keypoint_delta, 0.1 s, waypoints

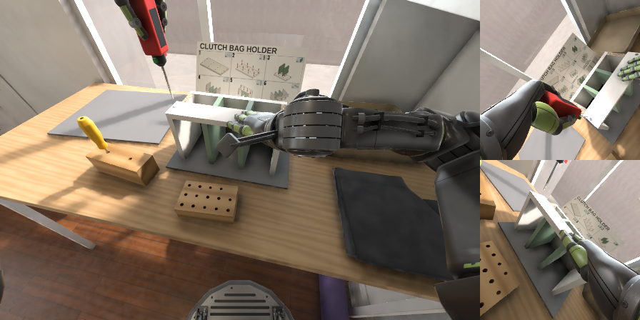R 30 303 312, -6 98 21, -30 -21 93, 30, tips 56 104 74, 27 143 97, 4 154 101, -18 144 98, -40 123 85. L -192 85 457, -2 100 3, -59 2 -81, 33, tips 31 -23 124, 19 -74 126, 4 -68 125, -12 -62 121, -27 -86 110. Base. Head 0 47. Camera 457, 0 73 68, 100 0 0

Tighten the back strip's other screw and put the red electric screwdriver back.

R498514508502498490511511464t500500500i501499501m501471523r500500499l500500500 L502504498509499511492499488t497468489i501522495m500508497r500501500l499498499 B500500500 E499500
